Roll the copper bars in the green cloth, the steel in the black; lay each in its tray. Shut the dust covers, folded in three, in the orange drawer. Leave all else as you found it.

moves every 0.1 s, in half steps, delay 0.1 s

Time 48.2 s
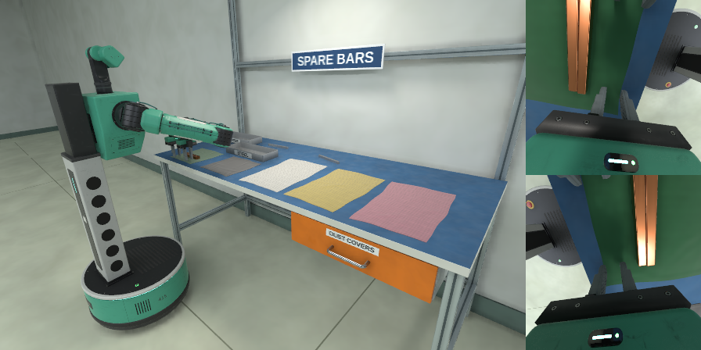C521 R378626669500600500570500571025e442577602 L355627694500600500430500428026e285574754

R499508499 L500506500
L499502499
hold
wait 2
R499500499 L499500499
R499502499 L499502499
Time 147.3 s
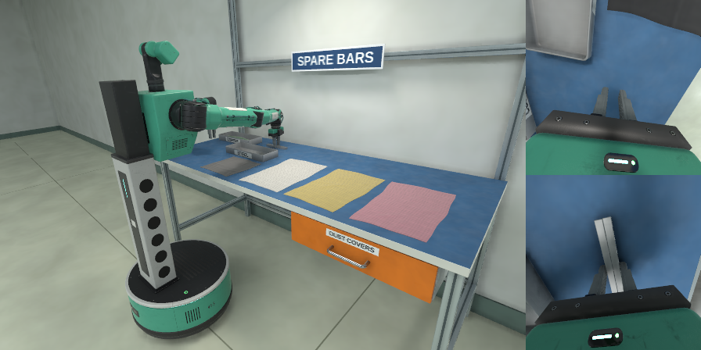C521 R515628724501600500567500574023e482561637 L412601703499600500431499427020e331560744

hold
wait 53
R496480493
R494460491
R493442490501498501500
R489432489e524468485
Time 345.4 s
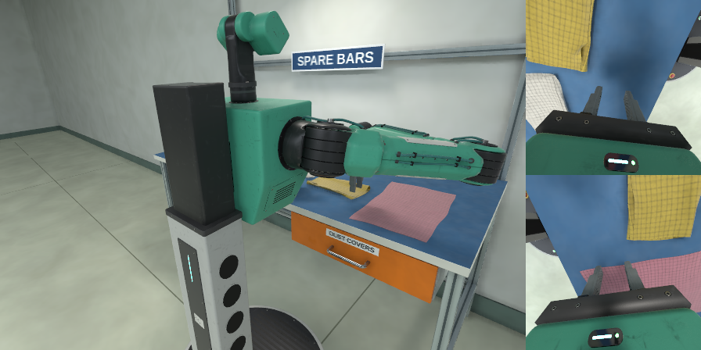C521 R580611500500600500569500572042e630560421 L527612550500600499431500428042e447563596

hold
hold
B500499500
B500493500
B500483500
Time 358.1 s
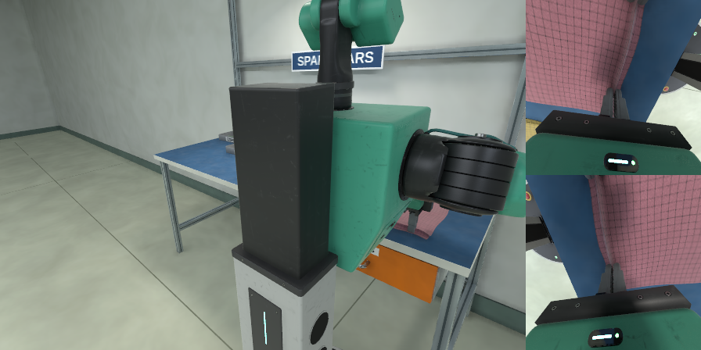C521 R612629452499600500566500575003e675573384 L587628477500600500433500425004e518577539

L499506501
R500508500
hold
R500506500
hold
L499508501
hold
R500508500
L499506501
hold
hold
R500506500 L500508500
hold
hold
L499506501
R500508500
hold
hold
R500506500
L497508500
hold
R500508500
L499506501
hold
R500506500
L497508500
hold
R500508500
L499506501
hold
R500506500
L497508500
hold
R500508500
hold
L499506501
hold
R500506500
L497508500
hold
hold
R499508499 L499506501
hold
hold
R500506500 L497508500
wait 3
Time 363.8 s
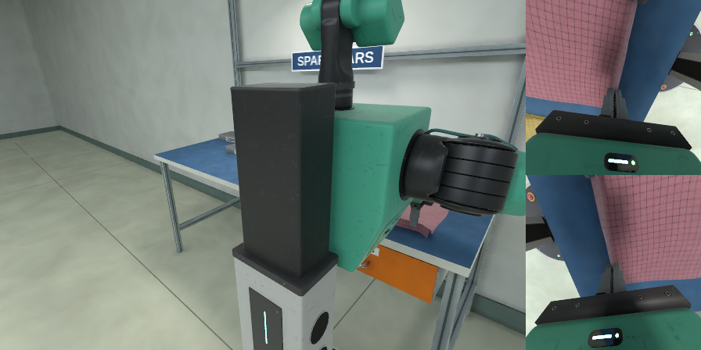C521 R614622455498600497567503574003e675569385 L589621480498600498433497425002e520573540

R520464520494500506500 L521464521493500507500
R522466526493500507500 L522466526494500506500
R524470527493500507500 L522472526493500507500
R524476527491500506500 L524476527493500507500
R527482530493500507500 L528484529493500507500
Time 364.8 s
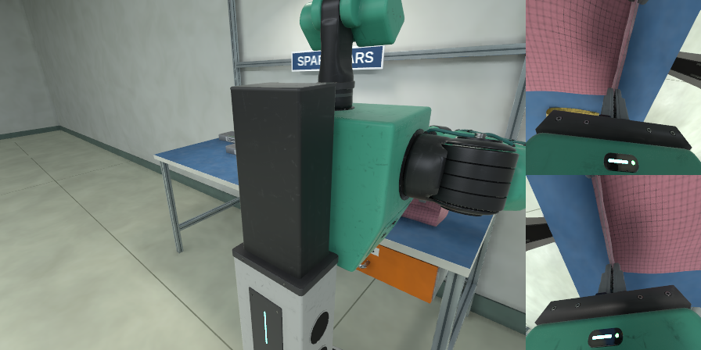C521 R628611471484597483565523572003e674564395 L603611496484597483435477427002e527567539

R527518527491500508500 L527518527491500508500
R527522527490500507500e487504532 L527522527491500508500
R525524526490500507500e485504534 L524524527491500508500
R522526526491500508500e484510532 L521526524491500508500
R520528523493500507500 L518528521493500507500
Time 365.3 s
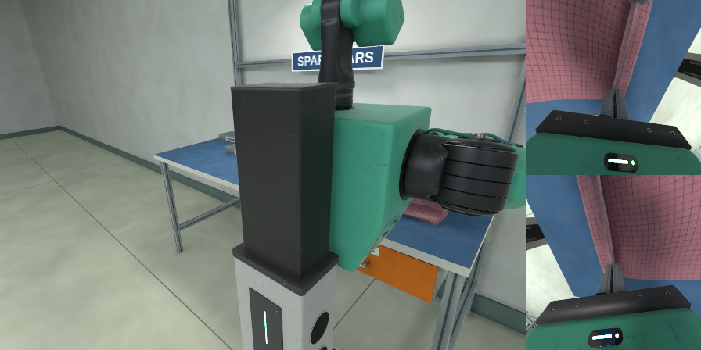C521 R636617479477594474563535569003e670566403 L611617504476593474438464430002e534570535

R517526517494500506500 L515526519494500506500
R511522511496500504500 L511522514496500504500
R508518509497500503500 L508518509497500503500
R504508504499500501500 L504508504499500501500
hold
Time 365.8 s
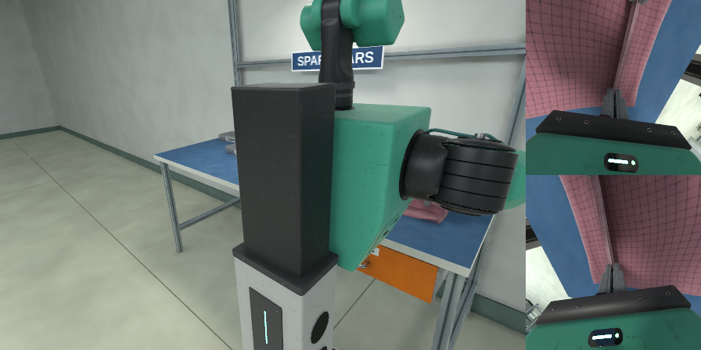C521 R640624483472591469561542567003e667568407 L615623508471591469440458432002e538572533

hold
hold
R499498499500500500525 L499500499500500500526
hold
hold
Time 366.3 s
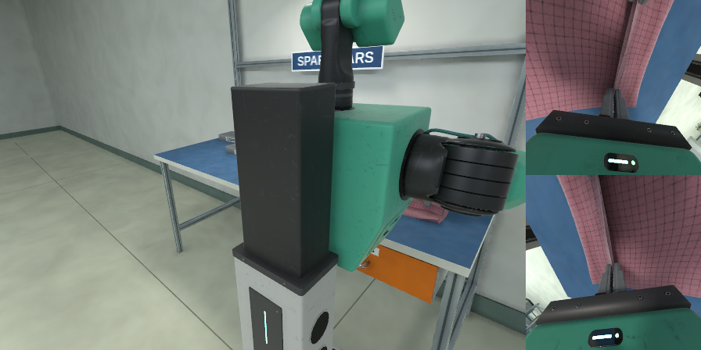C521 R640624483472591469561542567024e667568407 L615623508471591469439458432024e538572533

hold
hold
hold
R500492500 L499490499e506490500
R500484500 L499482501
R499476501 L500474503
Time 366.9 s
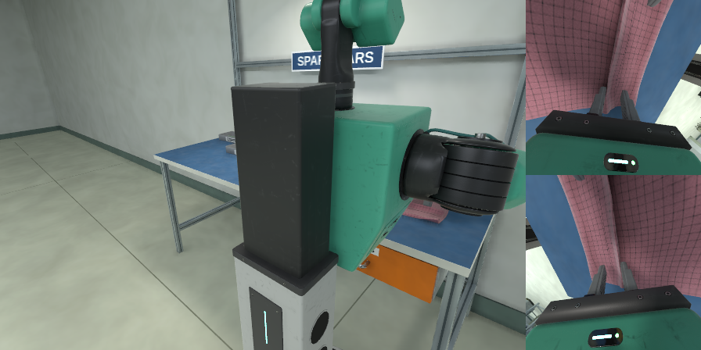C521 R640622483472591469561542567028e667568407 L615622509471591469439458432028e538570533

R499474501 L500472500e506478503
R497476497504500496500 L496474496504500496500e498468510
R493482493509500492492 L492482491509500492491e489472514
R489490489514500486500 L487490487514500486500
R486496486519500482494 L485496484519500482486
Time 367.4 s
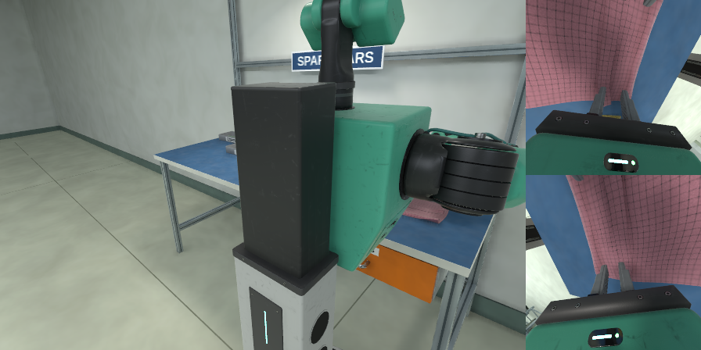C521 R639618482478594475563533570020e670565404 L614617507477594476437466430019e535564536

R485500484521500479500 L483500483520500480500
R485500484521500479495 L482502481520500480495
R485500484520500480500 L482502481521500479500
R485502484520500480500 L483500483520500480500
R489504486519500482500e510496473 L486502486519500482500
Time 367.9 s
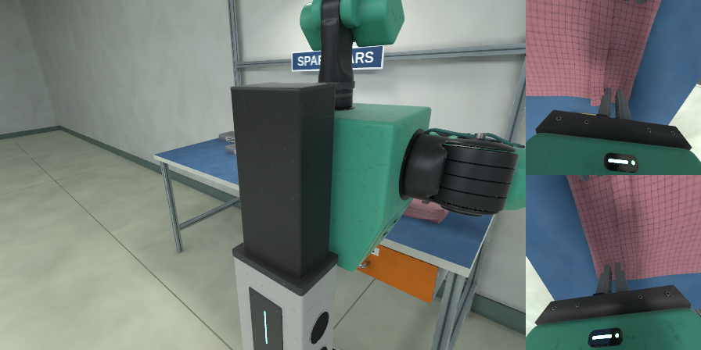C521 R635618478497600495567506574008e674564395 L610617502496600495433494426008e526563540

R492508489517500486500e506496483 L489506489516500485500
R493516493509500492500 L492518491509500492500
R496526496503500497503 L494528494503500497503
R499530499500500500503 L497530500500500500503
R499528499500500500496 L497526500500500500496
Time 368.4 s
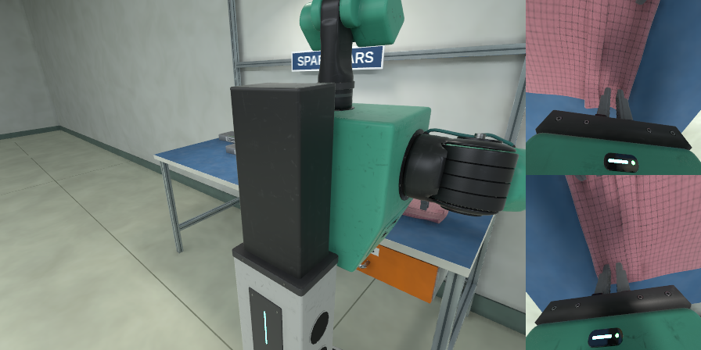C521 R634624477504600503567495574011e674566392 L608623501503600503433504426011e524565541

R499522499 L499522499e503506497
R499516499 L499516499
L499506499
hold
L499498499
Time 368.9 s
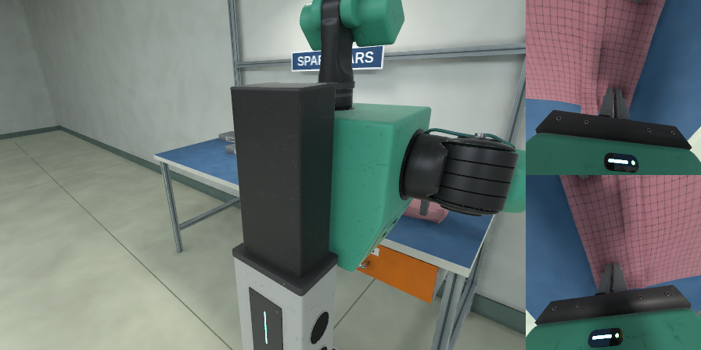C521 R634627477504600503567495574004e674568392 L608627501503600503433504426004e524566541

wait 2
R499500499 L499500499
R499502499 L499502499
R499502499 L499502499
R499502499
R499502499 L499502499
L500502500
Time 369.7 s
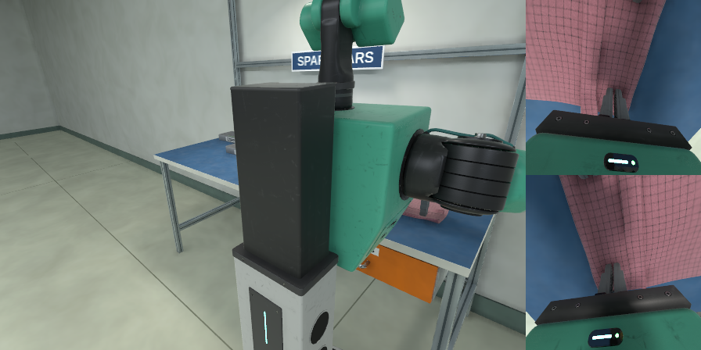C521 R634628477504600503567495574004e674568392 L608627501503600503433504426004e524567540

R501502501 L503502503
R504502504500500500510 L504502504500500500509
R507502507 L504502507
R507502507500500500513 L506502509500500500509
R507500507 L507502507
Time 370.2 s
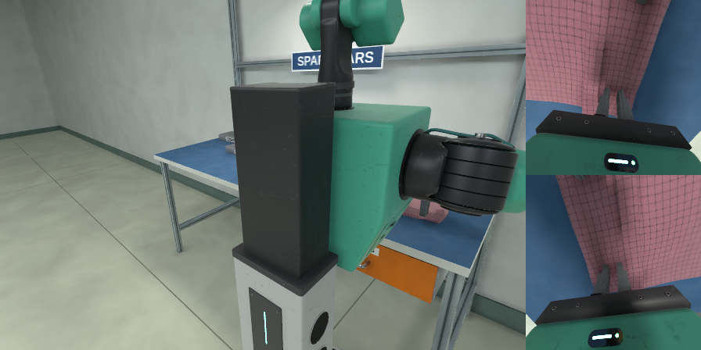C521 R635628478503600503567495574022e674568392 L609628502503600503433504426022e524567540

R507500507500500500509 L506500506500500500509
R507502507 L507500507
R506500506500500500509 L507500507501500499509
R506500506 L506500506
R507500507501500499509 L506502506500500500509
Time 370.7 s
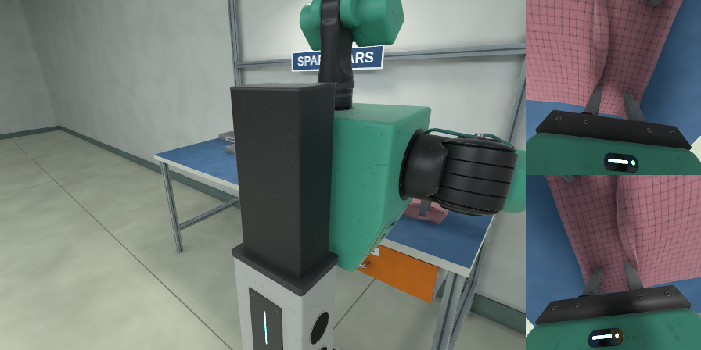C521 R637628480503600503567496574041e673568393 L611627504503600503433504426041e525567540

R507500507 L507500507
R507502507501500499509 L506500509500500500509
R507500507 L506502509
R506500506500500500509 L506502506501500499509
R506502506 L506500506
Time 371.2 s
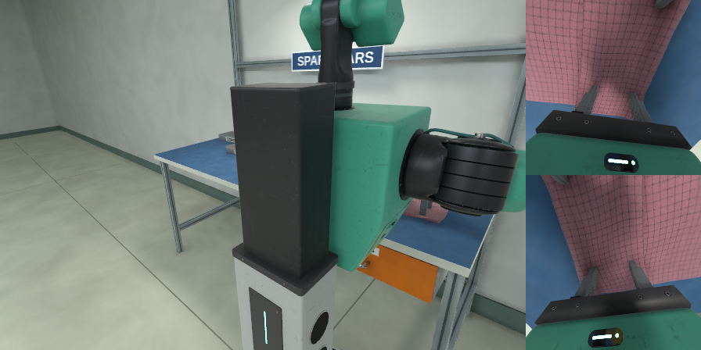C521 R638628482503600503567496574067e673568395 L613627506503600502433504426067e526567540

R507500507501500499509 L504500507501500499509
R507500507 L506502509
R504502507501500499509 L507502507500500500509
hold
R501500501
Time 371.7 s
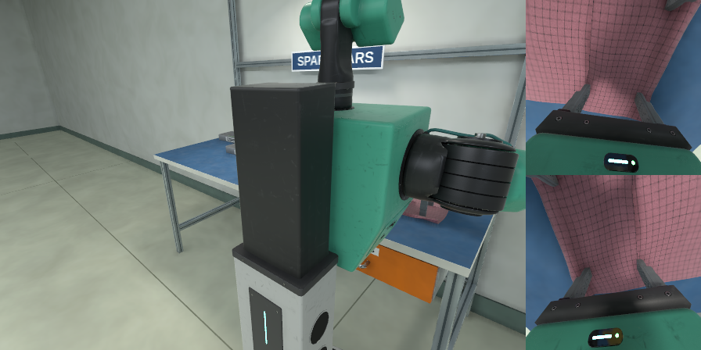C521 R640628484503600503567496574086e673568396 L615627508502600502433503426086e527566539

L497500500
hold
hold
R500486500 L500486500
R503474503500500500495 L503474503503500500495
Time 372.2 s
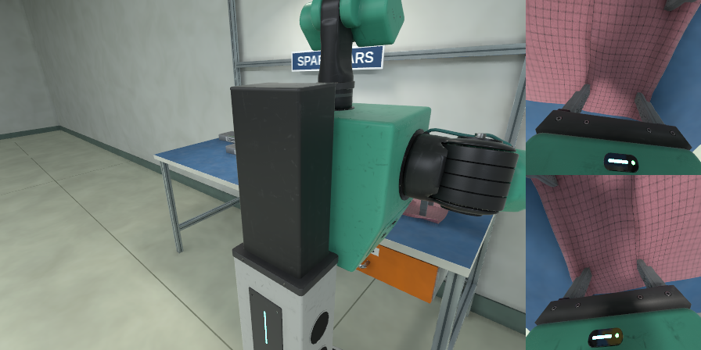C521 R640627484503600503567496574086e673567395 L615626508503600502433503426086e527566539

R511470514 L514470514
R524474527500500500492 L524476527500500500487
R534486537 L535486539
R539498543499500501492 L541496544499500501492
R542500546 L543500547
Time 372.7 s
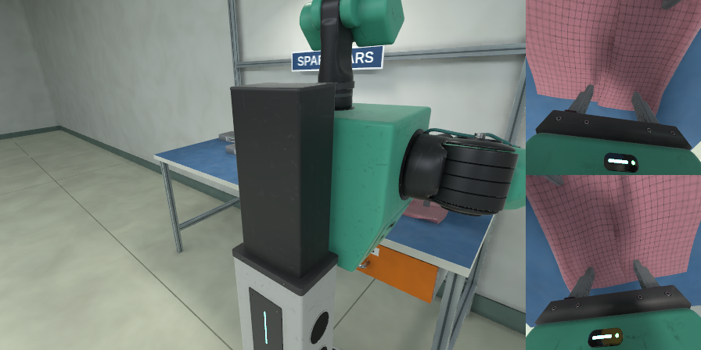C521 R648623492502600502567497574065e671565401 L622622517502600502433503426065e531563538

R542498546500500500492 L545500546500500500492
R541498544500500500500 L542498546
R541498544500500500492 L542498546500500500492e541492479
R542498546500500500500 L542498546e547490476
R541500544500500500493 L542498546500500500493e544492474
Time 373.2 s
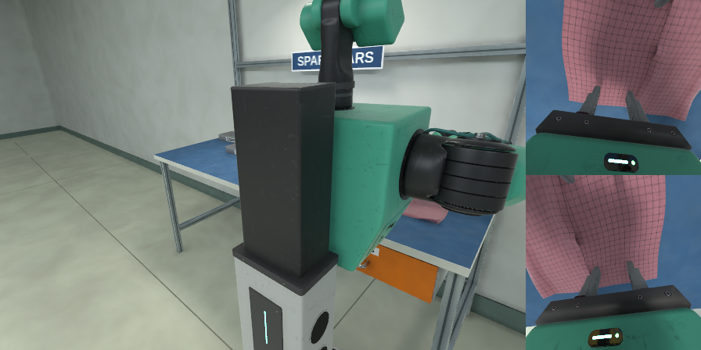C521 R660623506501600501567499574049e666563412 L635622530500600501433501426049e541561533

R539502540500500500500 L539500543
R535502536500500500500 L536502537
R525506529 L528508529
R517512520 L517512520
R508508509 L507508510
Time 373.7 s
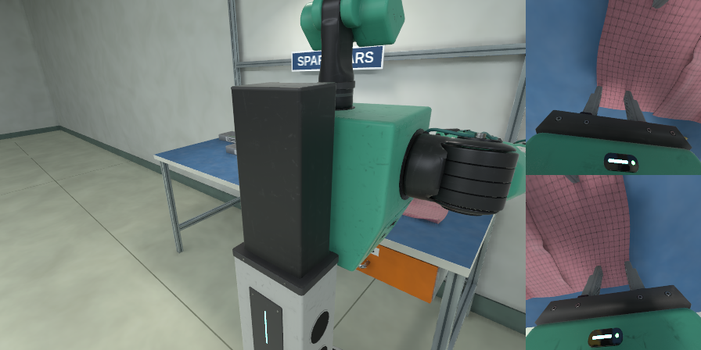C521 R668625515500600500567500574042e660563422 L643624540500600501433501426042e551561527

L501500501500500500500
hold
hold
R499504499 L499504499
R499510499 L499512499
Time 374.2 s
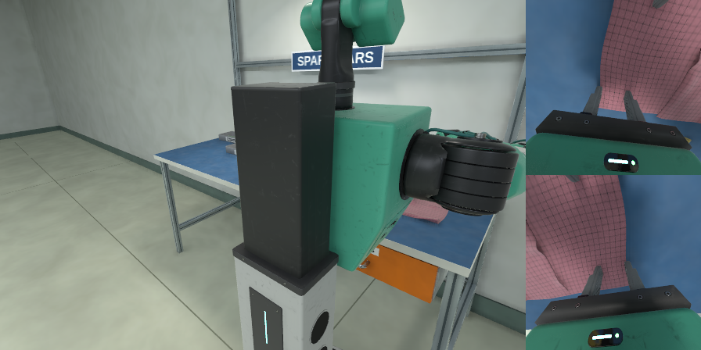C521 R669626516500600500567499574042e659563422 L644625540500600501433501426042e552561526

R497512497 L499514499
R497512497 L499510499
Re494500508 L497504497
hold
hold
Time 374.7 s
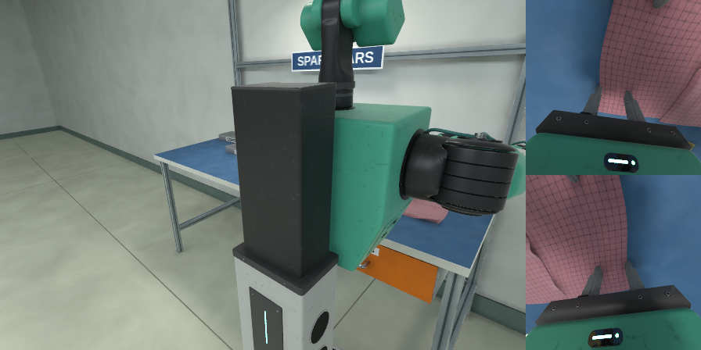C521 R668628516500600500567499574042e659564422 L644628540500600501433501426042e552563526

hold
R500500497 L499500499
R500504497 L499504499
R499506499 L499506499
R499510499499500501500 L499508499
hold
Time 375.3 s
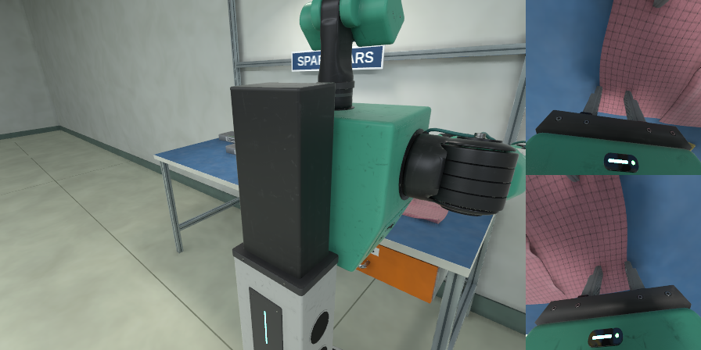C521 R668629515500600500567500574042e659564423 L644628540500600501433501426042e552563525

hold
L499510499
hold
R497510497
L497508497
R497510497500500500496 L497508497499500501496
R496508496 L496508496
R496508496499500501495 L496508496499500501496
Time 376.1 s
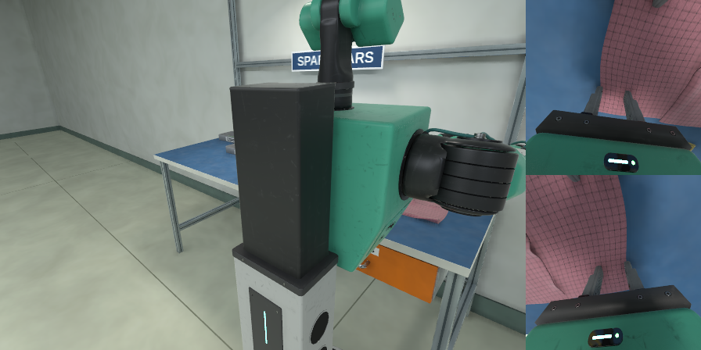C521 R668629515501600501567499574038e659564422 L644628540500600501433501426038e552563525

R496508496 L496508496
R496508496500500500496 L493508496500500500495
R494508494
R494510494499500501496 L493510496499500501496
hold
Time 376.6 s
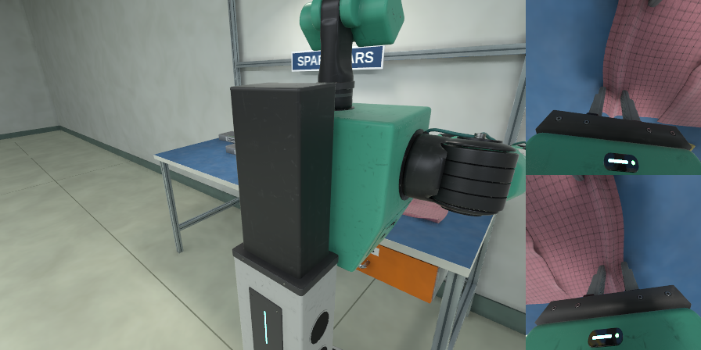C521 R668629515500600501567499574026e659565422 L643628540501600501433501426025e551563526

R497508494499500501495 L496508496499500501496
hold
R496510496499500499496 L494510497499500501496
R494510494 L493510496
R494508494499500501500 L493510496499500501497
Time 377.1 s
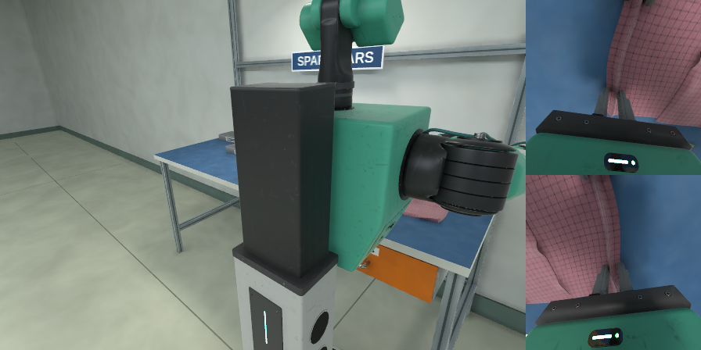C521 R667629514501600501567499575017e660565421 L643628539501600501433501426018e551564526

hold
R497510497499500501496 L497510497499500501497
L496508496
R496508496499500501496 L494510494500500500497
R494508494
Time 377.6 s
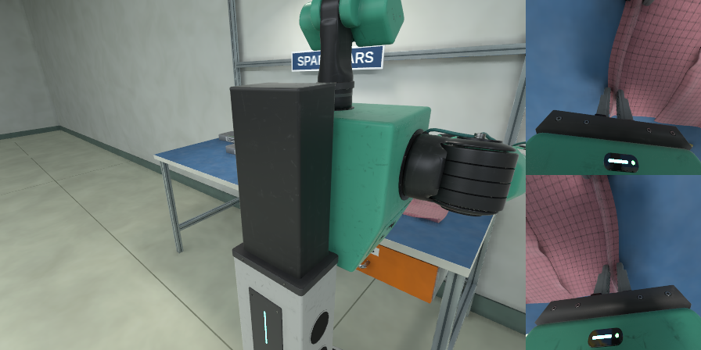C521 R667629514500600500567500575009e660565421 L643628539501600500433501425009e550564527

R494510494500500500497 L494510497500500503497
hold
R499508496 L496510496
hold
R497510497
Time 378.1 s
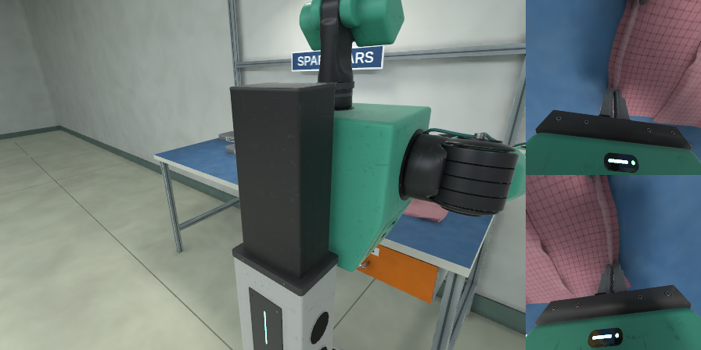C521 R667629514500600501567499575004e660565420 L642628539500600501433501425004e550564527

hold
hold
R497508497
hold
hold
R499510496
hold
R497508497
hold
hold
R499510496
hold
hold
R497508497
hold
hold
R497510497
hold
hold
R499508496
hold
hold
R497510497
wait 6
R497508497
hold
hold
R497510497
hold
hold
hold
hold
hold
R497508497
hold
hold
R497510497
hold
hold
hold
hold
R497508497
hold
hold
R497510497
hold
hold
R496500496 L494502497500500500500
R494488491500500500500 L492490494
R492474491501500499495 L492476491501500499495
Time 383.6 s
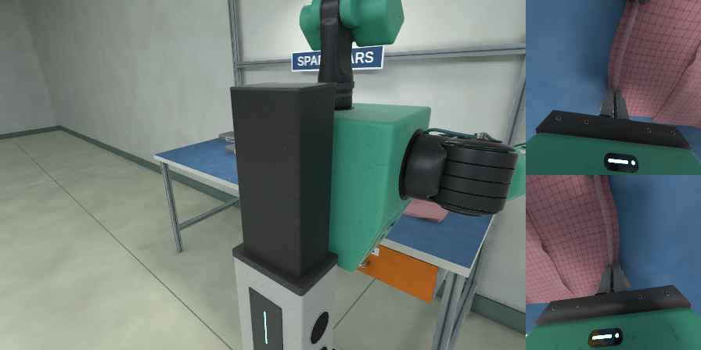C521 R666628513500600500567499575003e661565419 L642628538501600501433501425003e549564528

R489460489503502497500 L489462489503500497500
R485456484504500496500 L483458486504500496500
R483458480504500496500 L480460483504500496500
R480462477504500496500 L479464479504500496500
R479466476506500494500 L476466476506500494500
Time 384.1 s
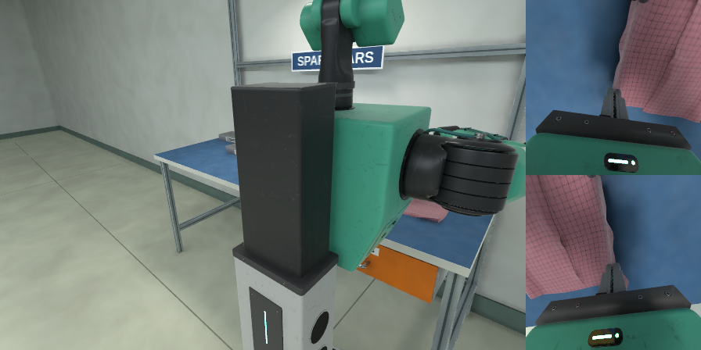C521 R663618509504600504567494574002e666561412 L638618535504600504434506426002e542560533

R475468474506500494500 L475468474506500494500
R473470473506500494500 L473470473506500494500
R473478470507500493500e516490473 L472478471506500494500e477488514
R471486467507500493500 L469486469509500494500
R469490466506500494500 L468490467509500494500
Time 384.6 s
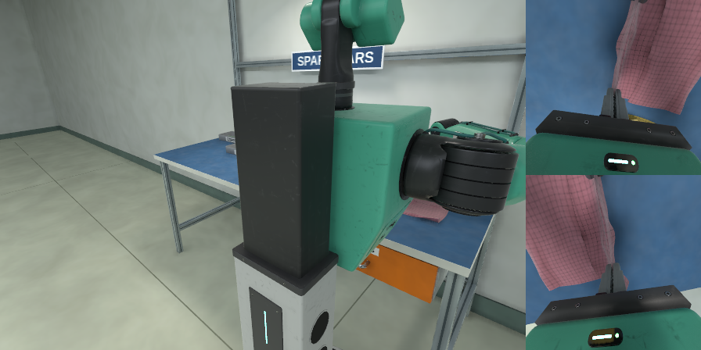C521 R656611502510599511566485573002e671559403 L632611527510599511434515426002e534557538

R469494466506500494500 L468494467506502494500
R468498467507500493500 L468498467506500494500
R469502466507500493500 L468504467507500493500
R469510466507500493500 L469510469509500492500
R472518469509500492500 L471516470510500493500
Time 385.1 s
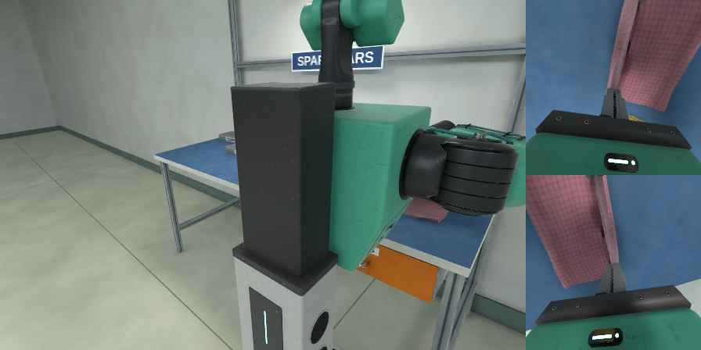C521 R648611493516597518565476572002e674560395 L623610518517597518435525428002e527558541

R472520471509500492500 L472520471509500494500
R473520470509500492500 L472522471507500493500
R475524471509500492500e502512484 L473524473509500492500
R475526474509500492500 L475526474510500493500
R478526477507500493500 L478526477509500494500
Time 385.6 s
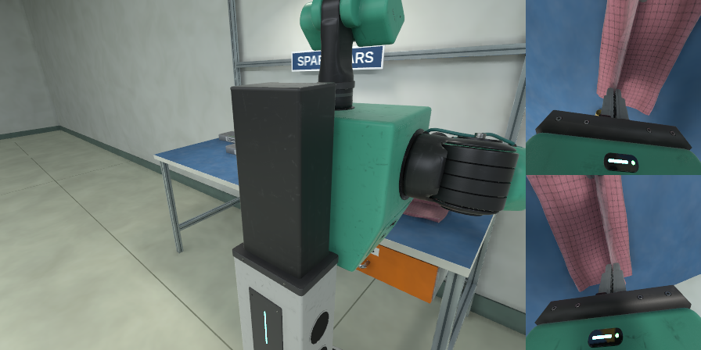C521 R641617485523594526563465570002e675564389 L616617510524594526437535430002e523563542

R482528479504500493500 L480526480506500494500e496512499
R486524483503500494500 L485524484506500494500
R489516489504500496500 L489516489504500496500
R493508493 L493508493
hold
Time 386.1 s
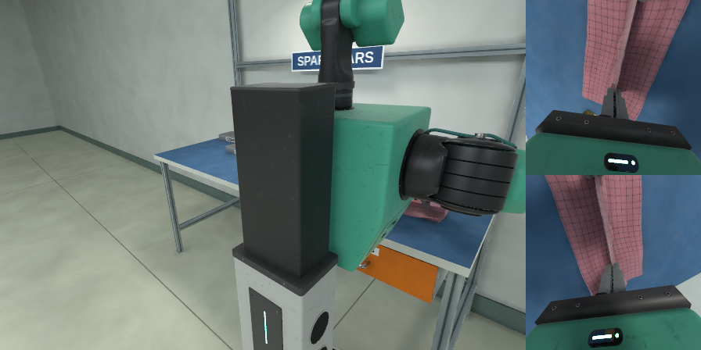C521 R637623481527591531561459568002e675568387 L613623506528591531439541432002e522565542

hold
hold
R499498499500500500526 L497498500501500499526
hold
hold
hold
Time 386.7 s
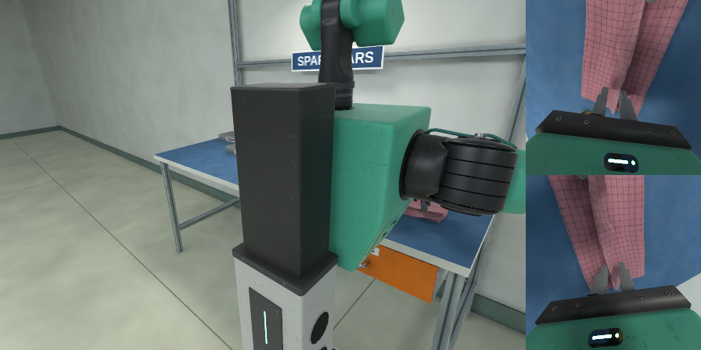C521 R637624480527591531561459568028e675568387 L612623506528591531439542432028e521565542

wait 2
R499492499 L499492496
R497484497 L499484496
R497476497 L497476497
R497474497 L499474499499500501500
R500478500496500504500 L501478501496500504500
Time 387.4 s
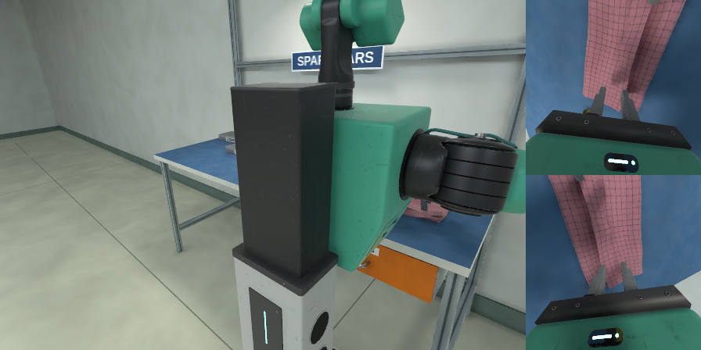C521 R637620480527591531561459568028e676566387 L612620505528591531439542432028e522564542

R506484506490500507491 L506484506491500508491
R508492511484500513500 L510492510486500514500
R511498514481502518492 L511498514481500518494
R511500514480500520500 L511500514479500521500
R511500514480500520495 L514500514479500521495
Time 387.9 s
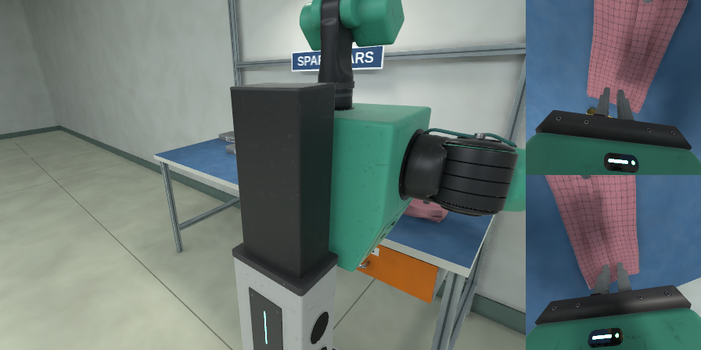C521 R639618483517597518565475572014e675564392 L615617508517597519435525428014e524562541

R514500514480500520500 L514500514479500518500
R511498514480500520500 L513498513479500518500
R510500513483500517500 L508502511481500518500
R508506509486500514500e491496525 L508506509486500514500
R506516503491500508500 L506516506491500508500
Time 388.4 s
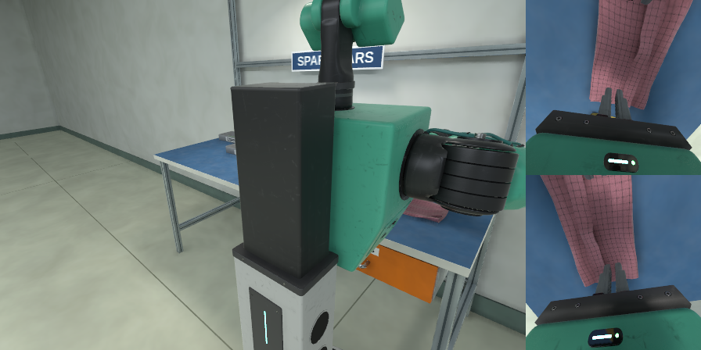C521 R643619487499600500567501574008e672563399 L618618512499600499433498426008e531563539

R501524501497500503503 L500526503497500503503
R500530500499500499503 L499528499500500500503e504510496
R500526500500500497495 L499526499501500499496
R499522499 L499520499
R499516499 L499516499
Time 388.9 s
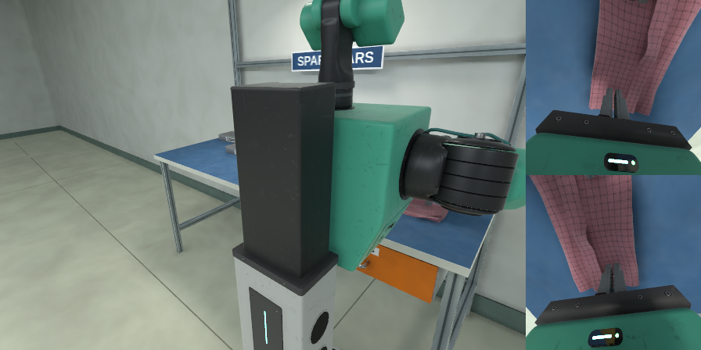C521 R643625488498600496567504574003e671566400 L619625513496600496433495426005e531566538

R499508499
hold
hold
hold
L497500500
R499500499 L497502500
